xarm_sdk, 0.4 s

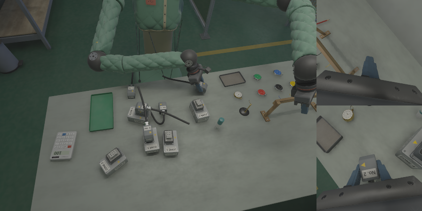R 692 259 46, 18 46 -87, 94 -35 0, 42. L 958 617 225, 32 39 -86, 77 -64 0, 0. Camera 1344 15 875, -53 -1 -85, 0 100 -1
right.set_servo_cartesian([692.1, 259.3, 46.3, 179.8, -29.9, 69.3])
right.set_gripper_position(323)
left.set_servo_cartesian([958.2, 617.4, 225.0, -179.9, -30.3, 50.1])
left.set_gripper_position(0)

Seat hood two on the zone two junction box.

right.set_servo_cartesian([699.0, 252.0, 130.9, 179.8, -29.8, 67.3])
right.set_gripper_position(246)
left.set_servo_cartesian([957.8, 617.5, 225.4, -179.9, -30.4, 50.1])
